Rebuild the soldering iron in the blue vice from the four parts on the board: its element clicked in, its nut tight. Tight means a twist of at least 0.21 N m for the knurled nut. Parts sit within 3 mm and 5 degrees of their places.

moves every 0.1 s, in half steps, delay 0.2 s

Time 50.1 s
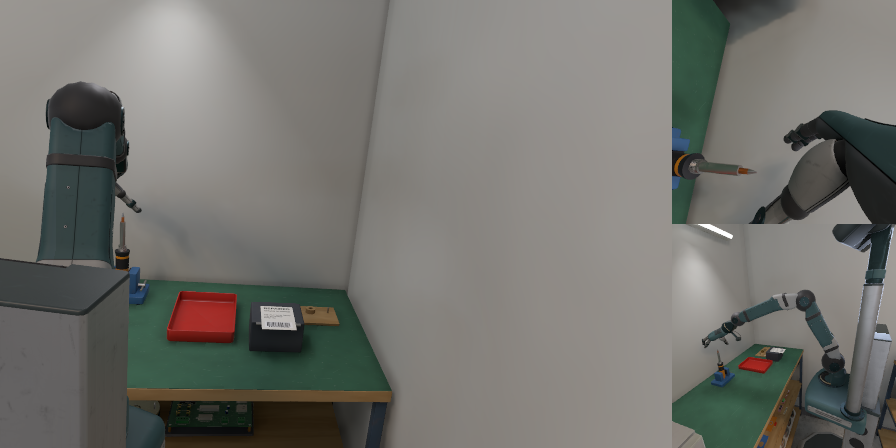C514 R376584559530577555418491557096t515488623i521605624m504606625e412521434

R594532506488526510500t500513500i500489500m500487500
R605536505488528510500t500512500i500489500m500488500
R612536507488530510500t500513500i500489500m500488500
R614536507488532512500t500512500i500489500m500489500
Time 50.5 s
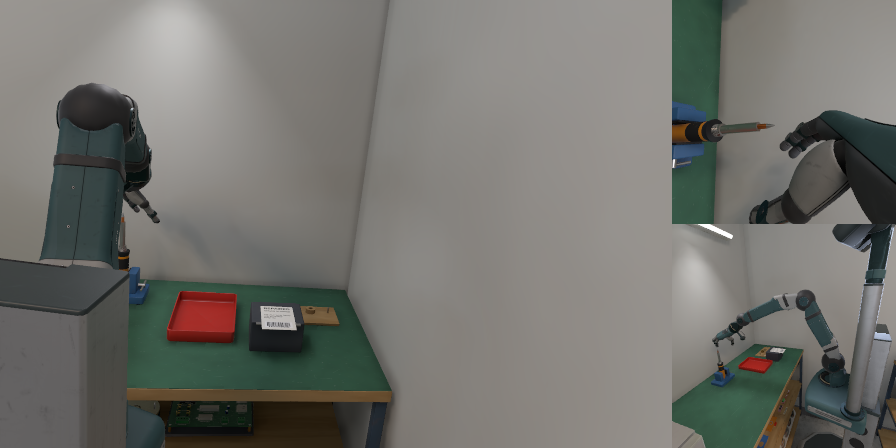C514 R394590559533583544429491570069t515505624i521589626m504589625e415521435

R614536507490532512500t500504500i500499500m500499500
R614536507490532512500t501515498i500491499m500495499
R617536505490532512500t500502500i500496500m500498500
R617536505492532513500t501515497i500486498m500492499
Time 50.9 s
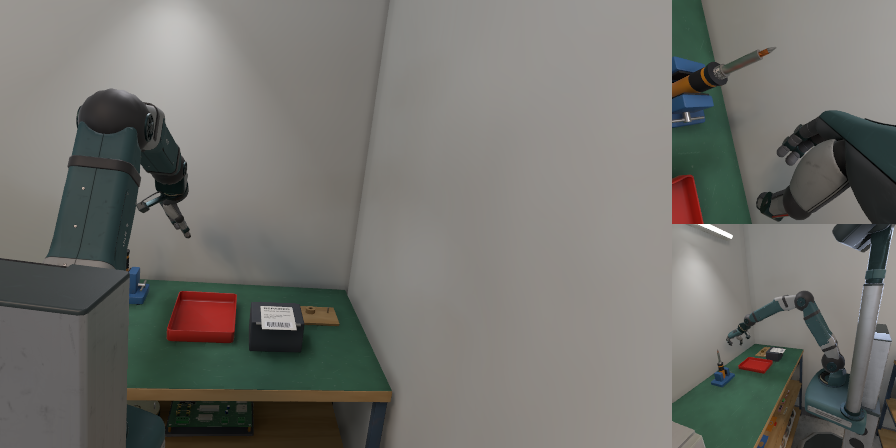C514 R417598560534589529448492585049t515516624i521580626m504579625e421523438

R617536505492532513500t499496501i500501500m500499501
R617538505492532513500i500503500
R616536507492532513500
R617538505492532513500
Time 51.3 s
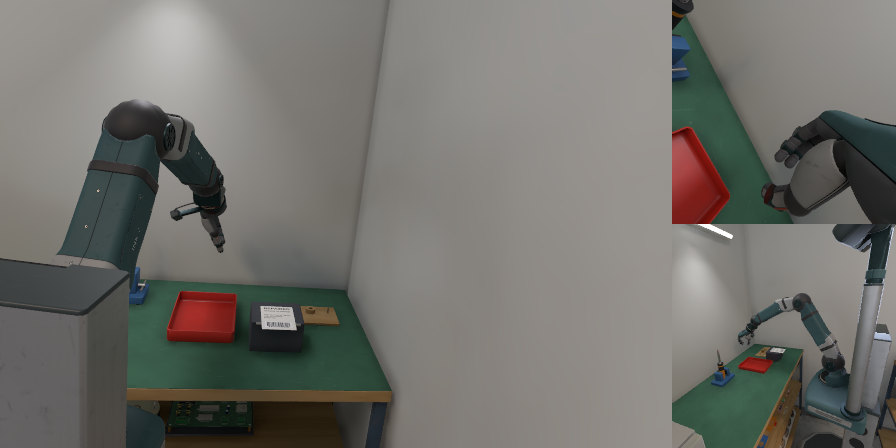C514 R440606561531594515471495595034t516524624i521572625m504574625e427526444

R617538503494532513500
R617540503494532513500
R613542503496532512500
R607546502496530512500
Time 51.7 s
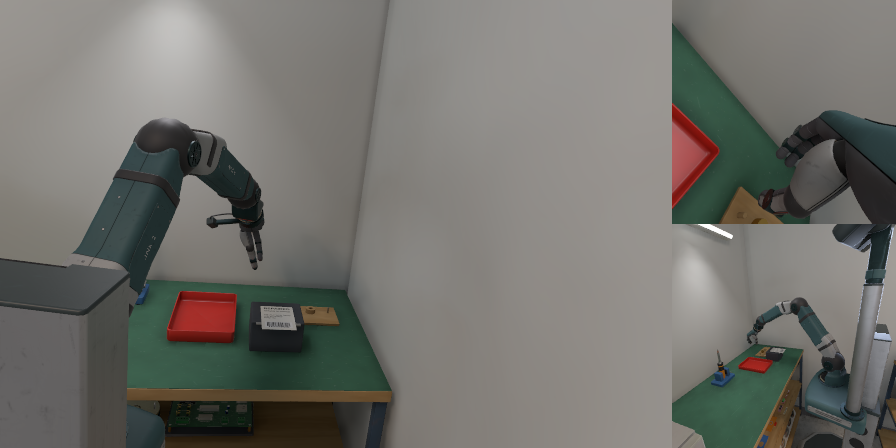C514 R464615562523597502495499600042t515519625i521575625m504576626e435532451

R597550502496526510500
R575554502497520508500
R549552500499512504500
R525530498500506502500
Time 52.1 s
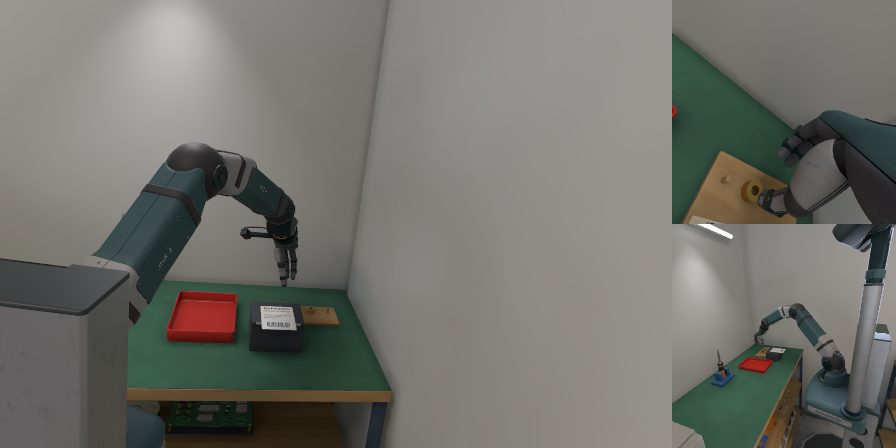C514 R484625563515599495515503599042t515519625i521575625m504576626e445541458

R509510497
hold
R500500500
R500502500
R500518500
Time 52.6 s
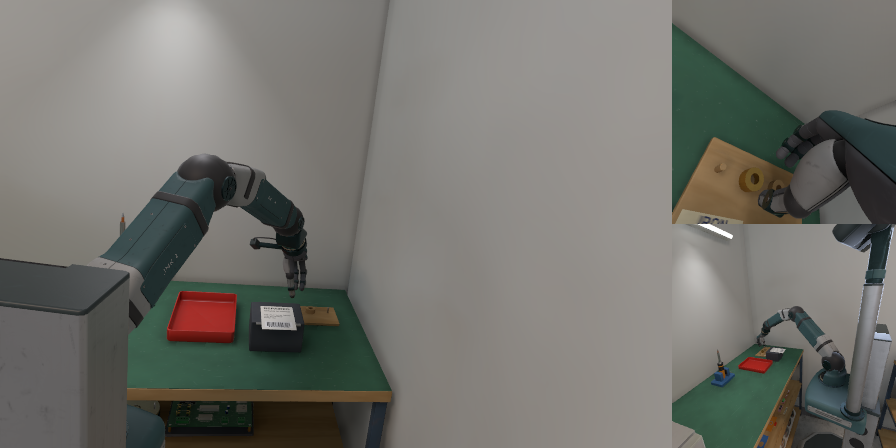C514 R489630563513599493520504598042t515519625i521575625m504576626e449545461

R500536500
R500546500
R500544500
R500536500
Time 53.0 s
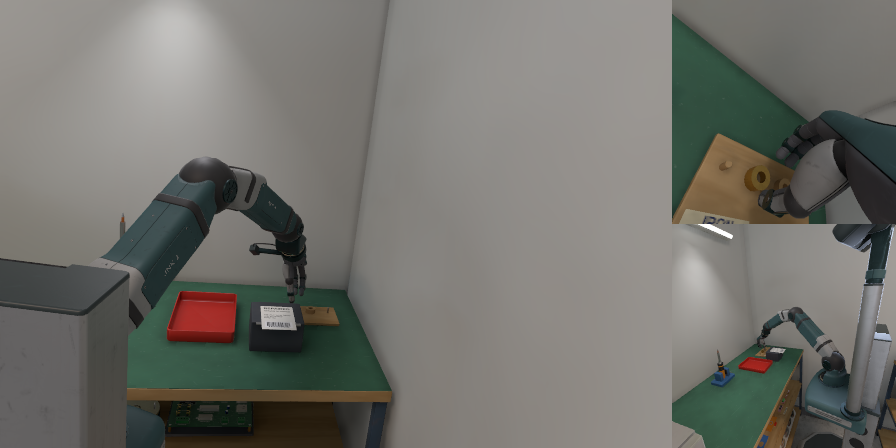C514 R489635563513599493520504598042t515519625i521575625m504576626e449547462

R500528500
R500514500
hold
R500500500
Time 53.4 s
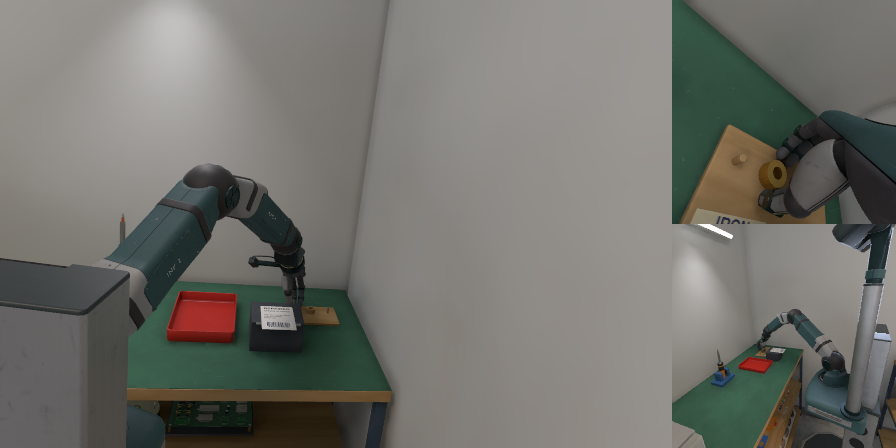C514 R489643563513599493519504598042t515519625i521575625m504576626e450550464

hold
Rt500506500i500496501m500494500
Ri500496501
Rt500506500i500495500m500494500
Rt500505500i500492500m500494500
Rt500505500i500492500m500494500
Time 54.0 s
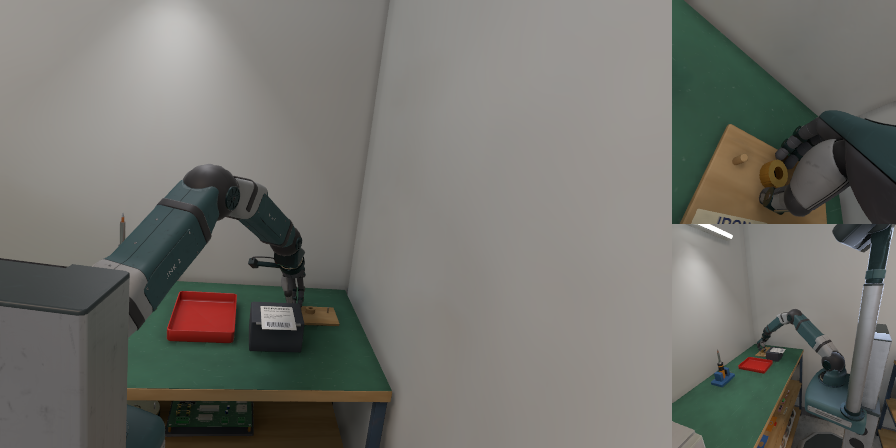C514 R489643563513599494519504598034t515523625i521573626m504571626e450550464

Rt500505500i500493500m500494500
Rt500500499i500498499m500494499
Rt500502499i500496499m500498499
Rt501507498i500493498
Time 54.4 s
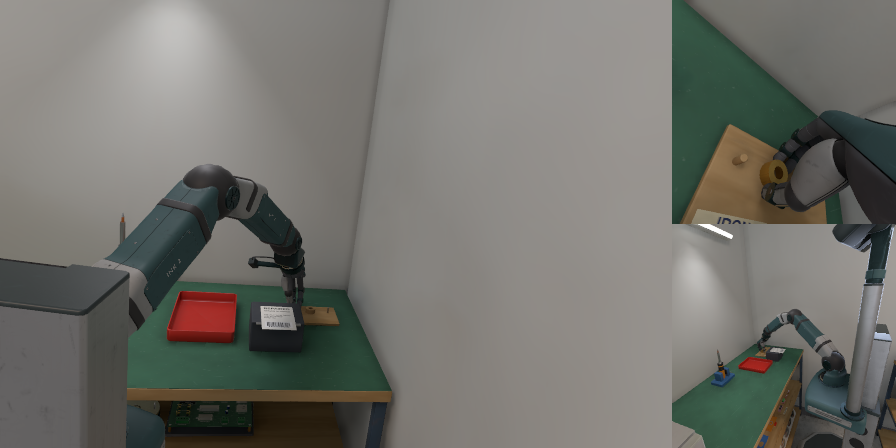C514 R489642563513599494519504598024t515526625i521567627m504565626e450550464

Rt501512498i500491498m500499499
R500498500t501514497i499490498m500497499
R500480500
R500460500t502513497
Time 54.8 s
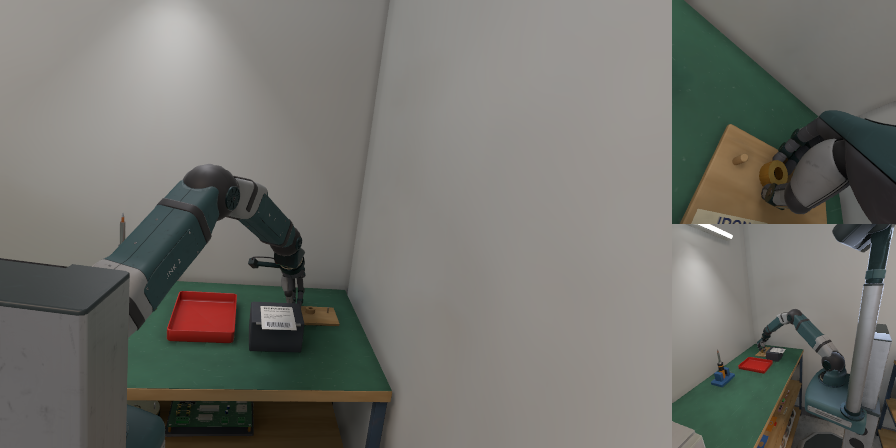C514 R489643563513599494519504598023t515526624i522565626m504563625e450550464

R496436499t502512497
R488420500500498500500i500490497
R472408499500496500500
R454404498500494500500
